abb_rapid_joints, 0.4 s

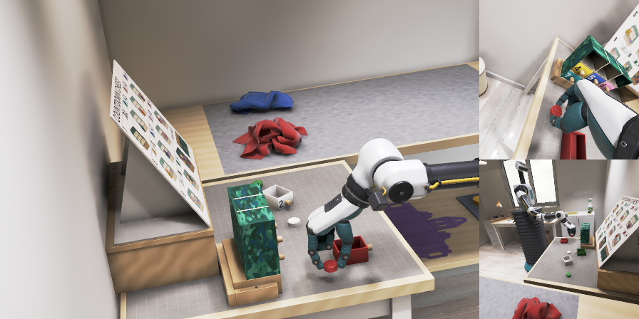R joints 27 24 67 12 -59 16, 567 -466 48, 0 0 -100, 92 -39 0, 13, tips 15 27 125, 15 66 126, 7 44 69, -10 41 61, -21 40 55. Torso joints 399. Base. Camera 1029 574 772, -26 -88 -40, -94 33 -11
MoveAbsJ [27.2,24.1,67.1,11.9,-59.1,15.8], vmax, fine, tool0;
g_MoveTo 12.5;
Set_thumb [15.0,27.3,124.8];
Set_index [14.7,66.1,126.0];
Set_middle [6.6,43.6,69.2];
Set_ring [-9.7,40.9,61.3];
Set_little [-21.3,40.0,55.4];
Set_torso [399.2];
Set_base [0.0,0.0,0.0];

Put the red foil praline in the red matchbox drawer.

MoveAbsJ [21.8,28.8,77.5,9.9,-66.8,28.6], vmax, fine, tool0;
g_MoveTo 0.0;
Set_thumb [15.2,32.9,123.8];
Set_index [15.3,61.4,124.9];
Set_middle [6.4,43.5,69.8];
Set_ring [-9.8,41.1,61.3];
Set_little [-21.0,40.0,55.3];
Set_base [0.1,0.0,0.0];
